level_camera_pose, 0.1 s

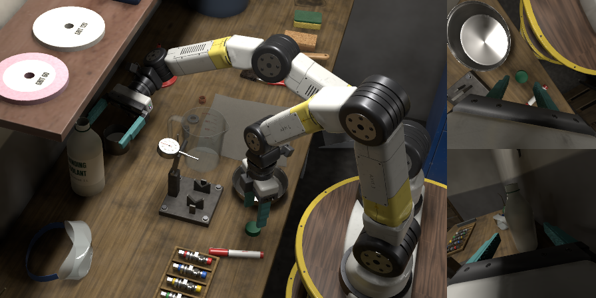R -234 1334 1435, -50 26 -82, -85 0 52, 110. L 159 1389 1232, 0 100 0, 40 0 -92, 62. Camera 1461, 4 69 72, 100 -6 0
R441833609450526418415500552110 L540847558500600500540500408062

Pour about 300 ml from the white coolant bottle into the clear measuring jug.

hold
